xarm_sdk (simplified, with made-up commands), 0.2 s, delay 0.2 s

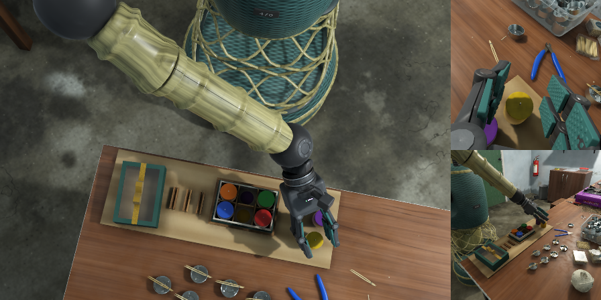R 700 181 79, 68 42 -61, 52 -85 0, 49. Camera 823 3 1236, -24 -4 -97, -16 99 0
arm.set_servo_cartesian([700.2, 181.0, 78.8, 179.9, -52.7, 31.6])
arm.set_gripper_position(373)

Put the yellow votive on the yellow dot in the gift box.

arm.set_servo_cartesian([700.3, 181.4, 69.8, 180.0, -52.7, 31.5])
